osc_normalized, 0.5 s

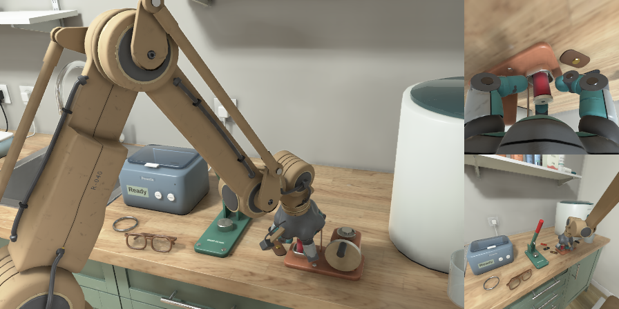R 518 -259 48, 33 -4 -94, 79 56 26, 45, tips 0 -33 109, 28 16 110, -28 16 109. Camera -280 -460 630, 83 38 -41, 39 -92 -6

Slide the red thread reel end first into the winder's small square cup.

[0.003, 0.004, 0.268, 0.000, 0.000, 0.000, 0.32, 0.000, 0.000, 0.000, 0.000, 0.000, 0.000, 0.000, 0.000, 0.000]
